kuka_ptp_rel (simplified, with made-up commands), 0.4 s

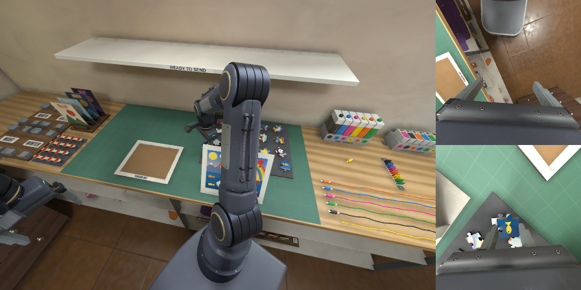R joints 27 22 -9 98 -17 50 81, 386 -466 63, -1 0 -100, 96 -29 -1, 44. L joints -25 23 3 89 -19 78 33, 436 88 240, 0 0 -100, 0 100 0, 110. Torso joints 483. Base. Head -53 49. Camera 19 -64 675, 39 -53 -75, -80 -60 0

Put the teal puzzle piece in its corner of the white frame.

R: PTP_REL {A1 -7.01, A2 6.04, A3 9.87, A4 -3.25, A5 -7.20, A6 3.20, A7 -16.28}
R: GRIP(34.7)
L: PTP_REL {A1 -0.02, A2 -0.05, A3 0.01, A4 0.02, A5 0.00, A6 0.03, A7 0.02}
